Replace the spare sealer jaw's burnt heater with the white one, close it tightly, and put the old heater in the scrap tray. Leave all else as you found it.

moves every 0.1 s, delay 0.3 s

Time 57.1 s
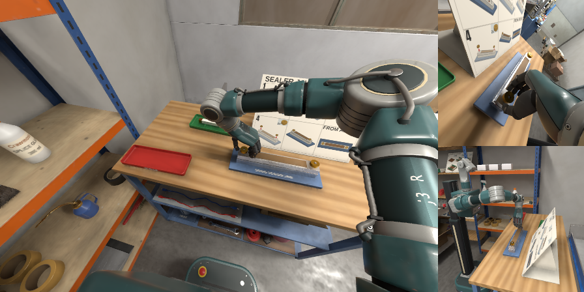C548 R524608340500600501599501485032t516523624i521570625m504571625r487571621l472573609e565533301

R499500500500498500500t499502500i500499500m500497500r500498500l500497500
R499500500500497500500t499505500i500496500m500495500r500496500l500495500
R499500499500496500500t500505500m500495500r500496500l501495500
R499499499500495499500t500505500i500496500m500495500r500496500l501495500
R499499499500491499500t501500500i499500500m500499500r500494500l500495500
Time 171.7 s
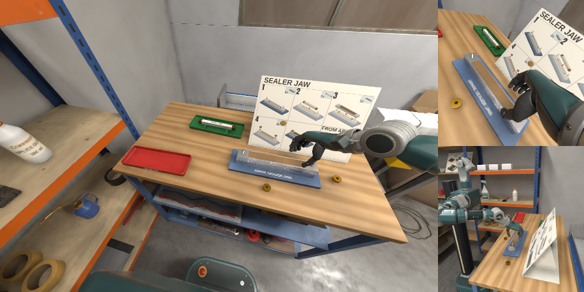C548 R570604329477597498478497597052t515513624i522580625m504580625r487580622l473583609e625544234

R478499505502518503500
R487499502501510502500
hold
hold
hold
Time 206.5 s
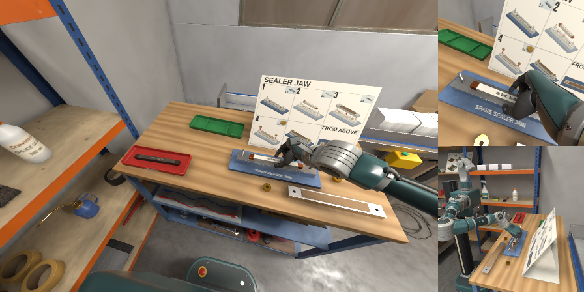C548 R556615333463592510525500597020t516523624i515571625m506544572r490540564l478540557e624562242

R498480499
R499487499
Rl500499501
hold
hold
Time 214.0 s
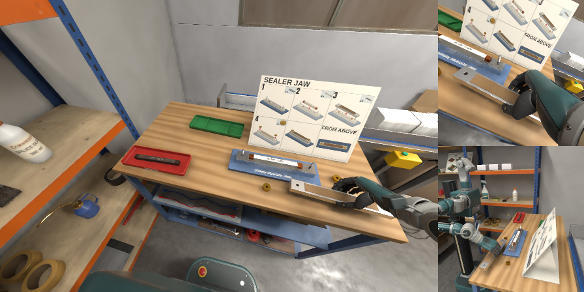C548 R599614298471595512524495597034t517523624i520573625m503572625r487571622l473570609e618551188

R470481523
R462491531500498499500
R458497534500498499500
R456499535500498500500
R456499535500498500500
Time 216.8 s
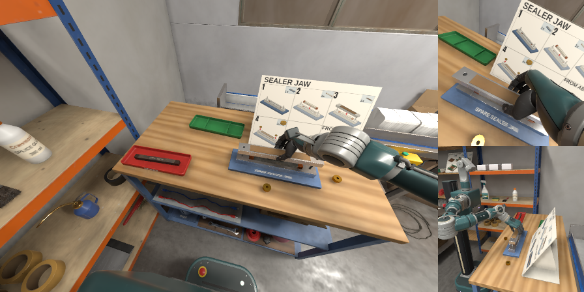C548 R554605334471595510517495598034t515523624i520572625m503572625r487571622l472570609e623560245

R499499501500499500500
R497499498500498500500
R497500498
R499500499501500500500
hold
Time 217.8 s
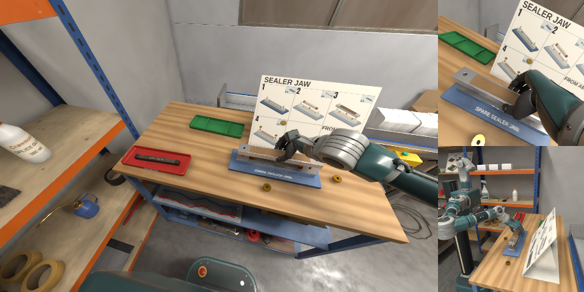C548 R555606333471595510518495598034t515523624i520572625m503572625r487571622l472570609e623561244

hold
R499500500
R499502500
R499503499t498534488i501482496m501491498r501494498
R499503499
R499504499
R499504500
R498504499t498535487r500496499
R498503499
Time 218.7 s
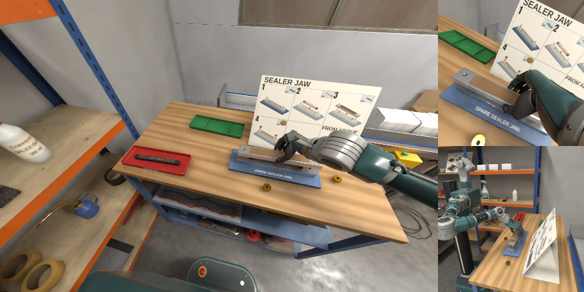C548 R555608333471595510518495598034t515523624i521572625m504571625r488571622l472570609e623561244

R498503500
R498501501500498500500
R498499500500499500500
R500498498500500500500
R501498497500502499500
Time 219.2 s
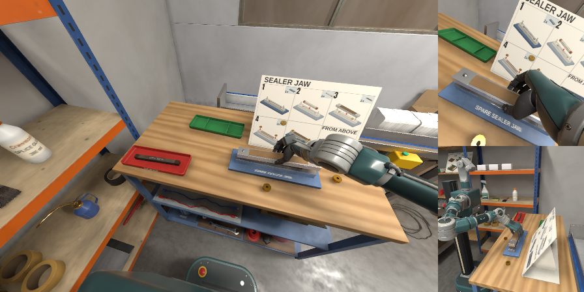C548 R554611334471595510517495598034t515522624i521572625m504571625r488571621l472570609e623562245

R501499499
R500499501
R499499500500498500500
R497499498500497500500
hold
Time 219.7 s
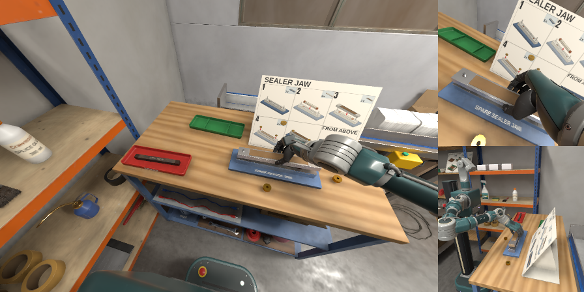C548 R555611333472595510519495598034t514522624i522572625m504571625r488571622l472570609e623562244

R498500499500500500500
R499502499
R499503499
R499504499
R499505499t500535487
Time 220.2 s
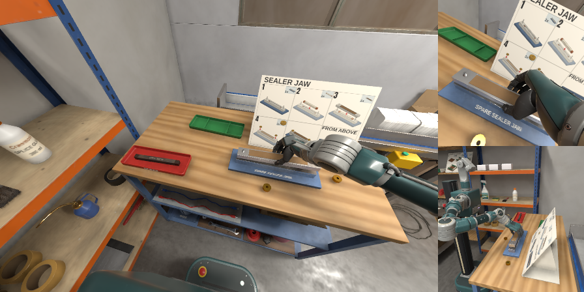C548 R554611333471595510518495598034t514523624i522572625m504571625r488571622l472570609e623563245

R499506499
R499499500
hold
R499499500
hold
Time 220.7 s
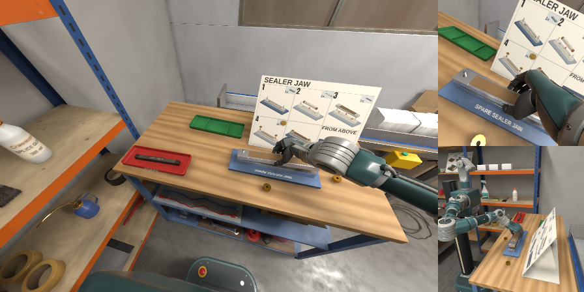C548 R555613334471595510518495598034t514523624i522572625m504571625r488571621l472570609e623563245

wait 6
R499496499501499501500
R500493499501499503500
R500490499502500504500
R500490499502500504500t501535487i499482495l499498499
R499492499
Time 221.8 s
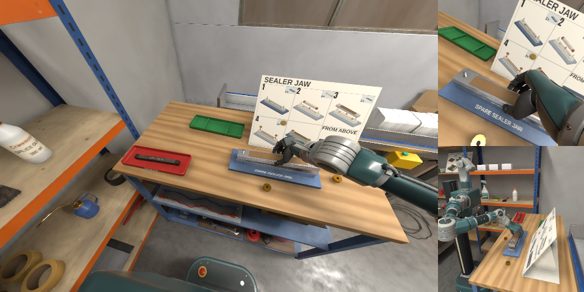C548 R555612333470595510518495598034t514523624i522572626m504571625r488571621l472570609e623563244

hold
hold
hold
hold
hold
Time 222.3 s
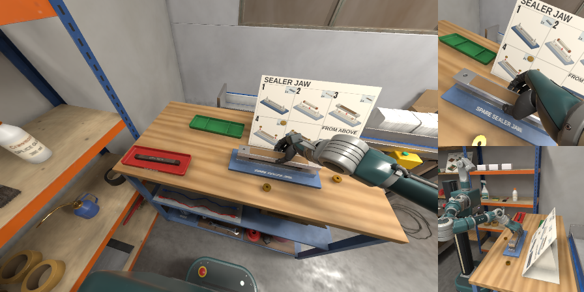C548 R555609333466593511518494598034t514523624i521572625m504571625r488571621l472570609e624562242

hold
hold
Rl501498500
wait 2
R499500499500501500500
R499502498
R498503499500501500500
R498501500500500500500
hold
R500499497500501500500
R501499496500503500500
R501499498
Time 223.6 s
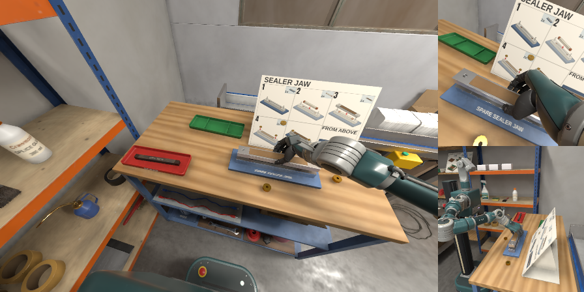C548 R555611333466593512519495598034t514523624i521572625m504571625r488571621l472570609e624563242

R500499500
R499499500500499499500
R497499498500498499500t503535487r500496499
R497499498
R499500499500500500500
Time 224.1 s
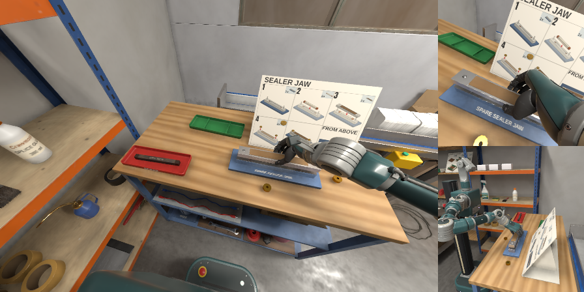C548 R555611333466593512521495598034t514523624i521572625m504572625r488571622l472571609e624563242

R499501499
R499503499
R499504499
R499505499
R499504499
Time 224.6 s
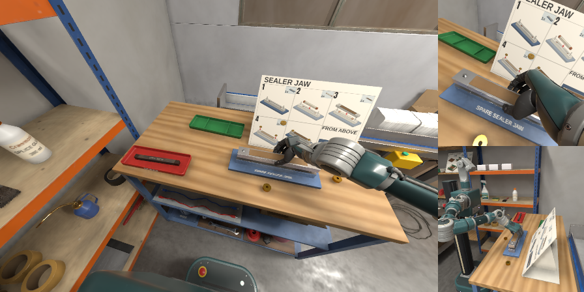C548 R555611333467594512520495598034t514523624i521572625m504572625r487571622l472570609e624563242

R499504500
hold
R499501499
R499500499
hold
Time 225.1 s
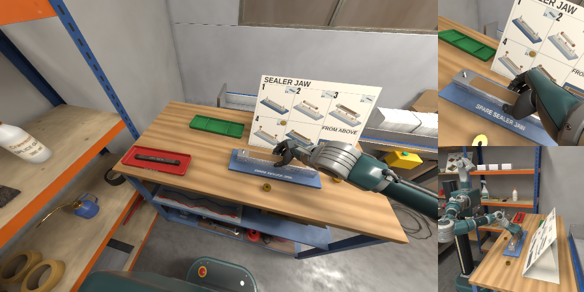C548 R555614333467594512520495598034t515523624i521572625m504572625r487571622l472570609e623565242

hold
R499501499t501523493i500488497m500494498r500497500l501498500
Rt500506499i500497500m500499500r500499500l500499500
Rt500499500i500501500m500501500r500501500l500501500
Rt500499500i500501500m500501500r500502500l500502500
Rt500499500i500502500m500502500r500502500l500503500
Rt500498500i500502500m500503500r500503500l500503500
Rt500494500i500505500m500505500r500504500l500507500
Rt500495500i500504500m500503500
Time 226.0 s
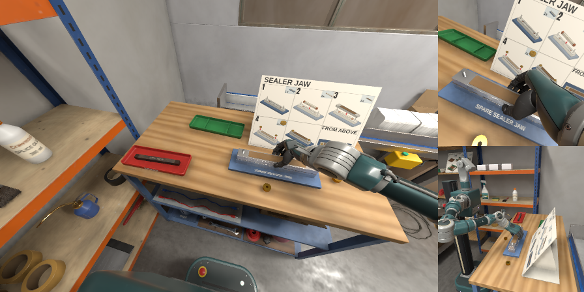C548 R555615333467594512520495598038t515521624i521574626m504573626r487572622l472571609e624565242

Rt500498500i500501500m500501500
Ri500498500m500499500l500501500
R499495499
R499485499t500501500
R504475498500496499500
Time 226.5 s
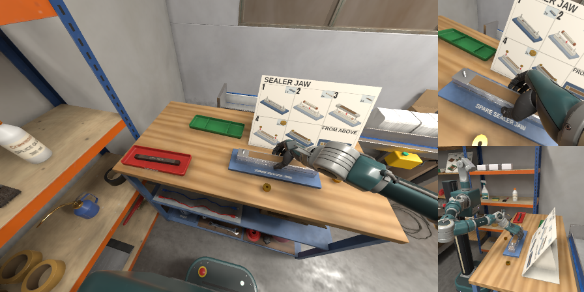C548 R555615333467594512520495598047t515516624i521578626m504577626r487577622l473579609e624565242

R516470496499486497500
R528473493499476495500
R535483492499470494500
R537494492500469493500
R537499492501468493500
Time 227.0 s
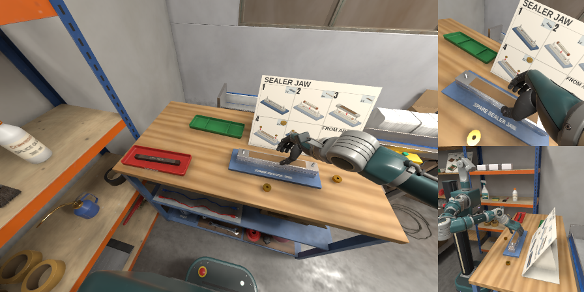C548 R559606332468594507508496600044t515517624i521576626m504577626r487577622l473579609e625561240

R539501490502466492500
R540501489502464492500
R544501488504460492500e500498506
R548501487505456492500e498501512
R553501486507454492500e498503516
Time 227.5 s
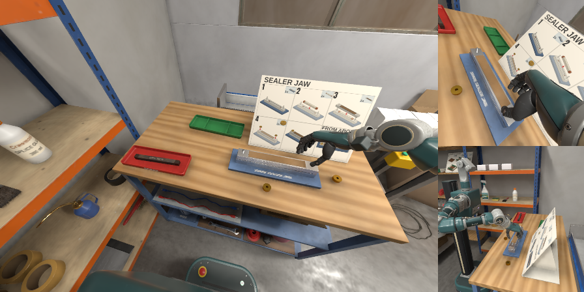C548 R579603328480598493454497589044t515517624i521576626m504577626r487577622l473579609e626558232

R554504485507454493500e497503519
R548511486507458495500
R539520488506465496500
R526527492504477497500
R513527496502488498500
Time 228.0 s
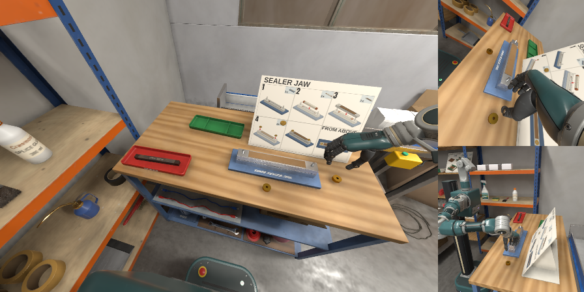C548 R606605321497600496406498533044t515517624i521576626m504577626r487577622l473579609e625559237

R503518498
R499508499
hold
hold
hold
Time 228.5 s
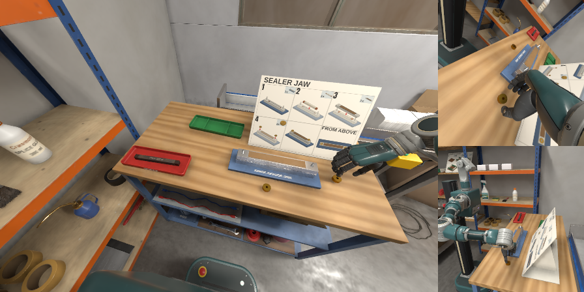C548 R615616319499600501400499505044t515517624i521576626m504577626r487577622l473579609e623563242

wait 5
R499499499
hold
hold
R497507500t500501500i500499500m500499500r500498500l500498500
R495516501t500508499i500495499m500497499
R495522501t500502500i500498500m500498500
R496522501t500508499i500495499m500497499
R497517499t500498500i500501500m500500501
R498510499m500501500
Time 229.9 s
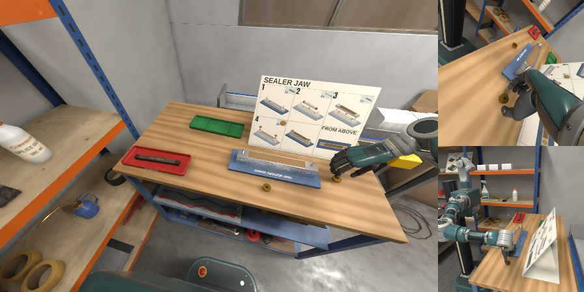C548 R615619319500600500400500505041t515519624i521575626m504576625r487576622l473578609e623564242

R499504499m500501500
hold
hold
hold
Rt500505500i500495500m500495500r500494500l500494500
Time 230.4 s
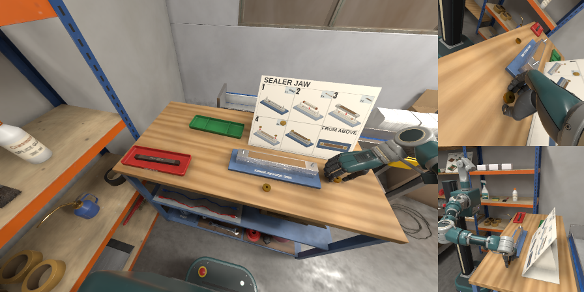C548 R614627319500600501400500505039t515520624i521574625m504575625r487575622l473577609e623566243

Rt500510500i500489500m500489500r500489500l500489500
Rt500503500i500499500m500499500r500495500l500495500
Rt500509498i500496499m500499499r500496500l500496500
Rt501515496i499493498m500497499r500497500l500497500
Rt501518496i499490498m500494499l500496500
Rt501514496
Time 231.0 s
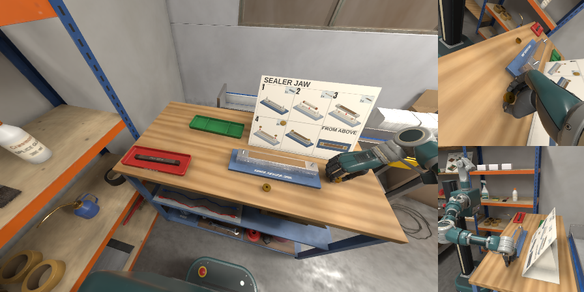C548 R614627319500600501400500505027t515526624i521568625m504569625r487567622l473569609e623566243

Rt501514496i500490498m500495499r500498500l500498500
Rt501509498i500492498
hold
hold
Rt500511497r500498500l500498500
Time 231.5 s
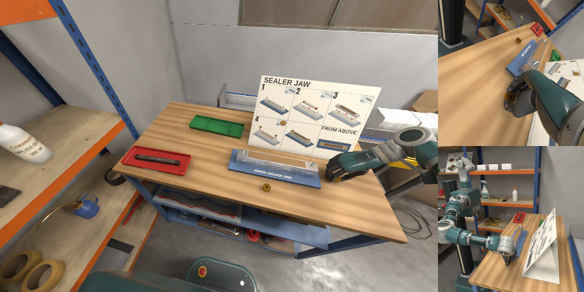C548 R614627319500600501400500505021t515531623i521567625m504568625r487563622l473565609e623566243

R499494499
R499485499
R499475499e501491498
R498468499e502487500
R498465499500499499500t501514496i500492498m501495498
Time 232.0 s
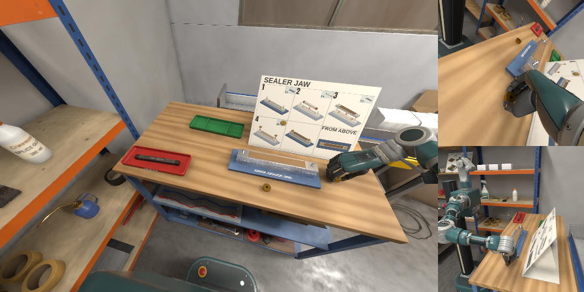C548 R614626319500600501400500505021t515530624i521566625m504567625r487561622l473563609e623566243

R497464499500498500500t501516495i500491498m501494498
R492465501500492500500t502517494i499490497
R483468503499481500500
R475474506499470499500i499489497m500493498
R469482507500462499500t501517495
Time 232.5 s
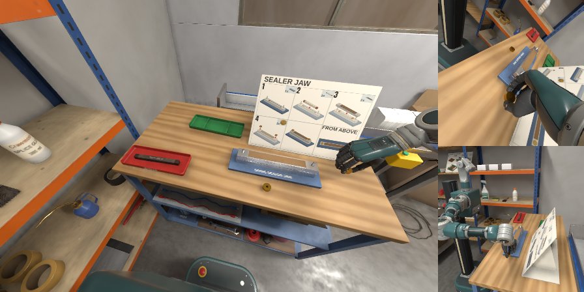C548 R613609319500600501400500503020t515531624i522566625m504567625r487561622l473563609e624560242

R467489507500459499500
R465492507499458500500e484489538
R466493507499458500500
R467492507499460499500
R472493505500466499500e483465526
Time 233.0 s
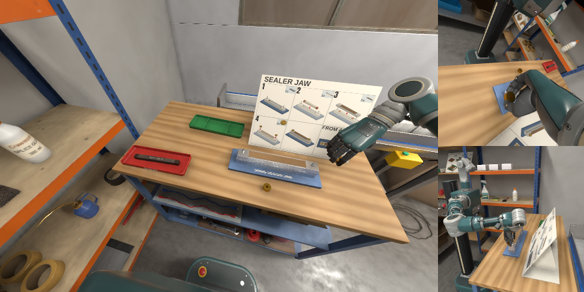C548 R598599323500600501419500442020t515531624i521566625m504567625r487561622l473563609e618557260

R480494504500475500500e485468520
R488496501500484500500e490483513
R494499500e495494506
R498499499500498500500e499499501
hold
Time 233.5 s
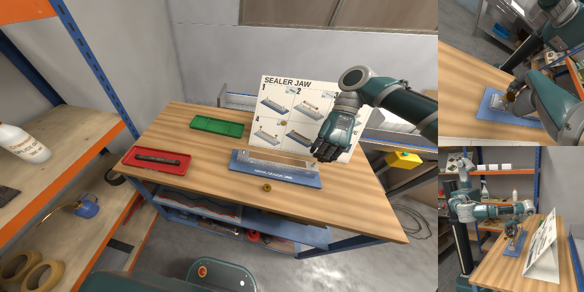C548 R587597326500600501458501409020t515531624i521566625m504567625r487561622l473563609e611545270

hold
hold
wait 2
R499508501e498500502
R500516502e497500504
R501519501e498502503
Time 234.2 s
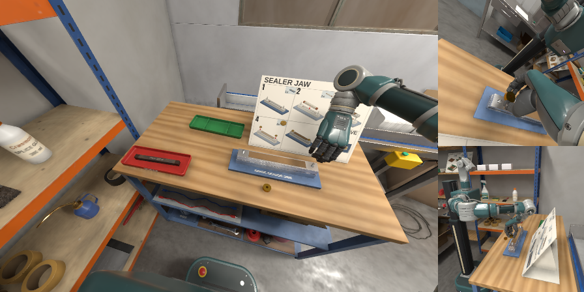C548 R587597326500600500461500408020t515531624i521566625m504567625r487561622l473563609e610544271

R500515500e499503502
R499510499
hold
hold
hold
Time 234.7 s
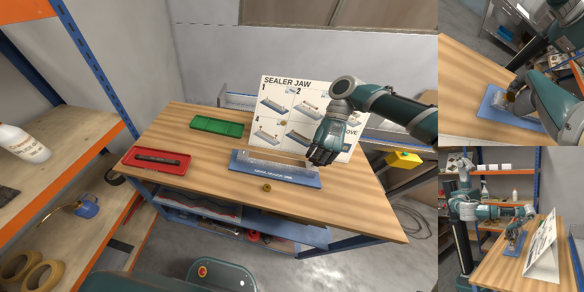C548 R587604326500600500461500408020t515531624i521566625m504567625r487561622l473563609e609544272

hold
R498500499
R498501499
R499501500
R500501500
R500500499
R500500498
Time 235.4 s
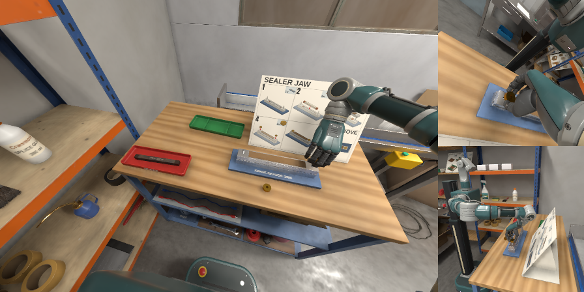C548 R587605326500600500461500408020t515531624i521566625m504567625r487561622l473563609e609545273

R499500498
R498501498
R498502499
R498504500
R499506500
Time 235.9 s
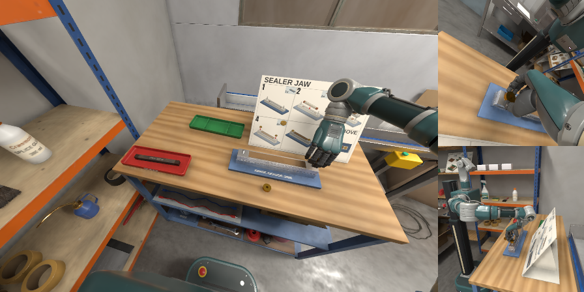C548 R587606326500600500461500408020t515531624i521566625m504567625r487561622l473563609e610545272

R499507500
R499499500
hold
hold
hold
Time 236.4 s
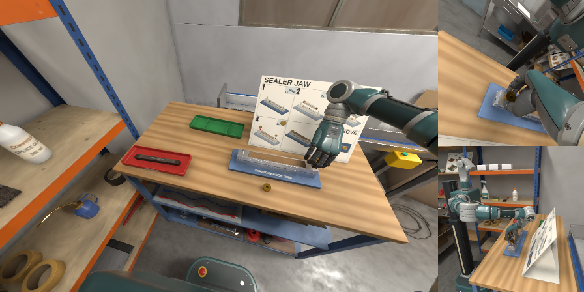C548 R588607326500600500461501408020t516531624i521565625m504567625r487561622l473563609e610546273

hold
Rt500517494i499490497m501492497
hold
R498498501
R498497501500501500500
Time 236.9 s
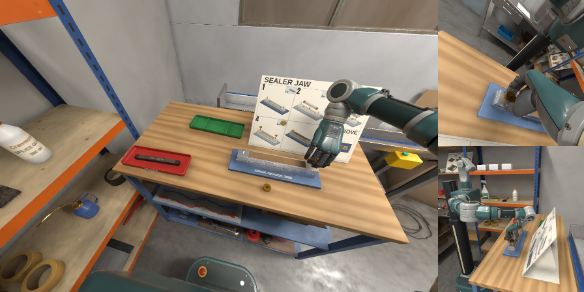C548 R587606326500600500461500408020t515531624i521565625m504567625r487561622l473563609e610546273

hold
R500499499
R501500498
R500501497
hold
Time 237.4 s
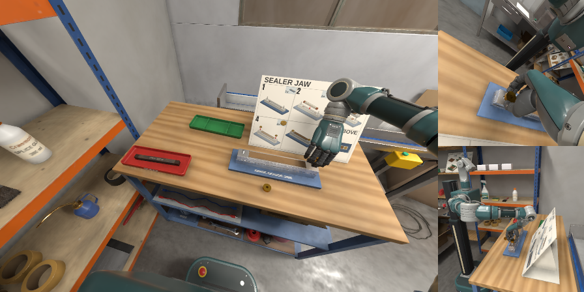C548 R587606327500600500460500408020t515531624i521565625m504567625r487561622l473563609e609545273

R497500497
R496500498
R496500499
R497500501
R498500502
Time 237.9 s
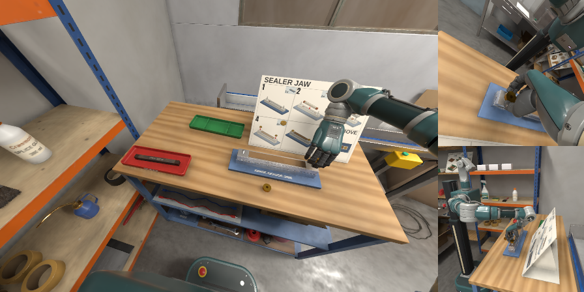C548 R587606326500600500460500408020t515531624i521565625m504567625r487561622l473563609e610546272

R499500502
R500501501
R500502500t502516495
R500504499
R500506499
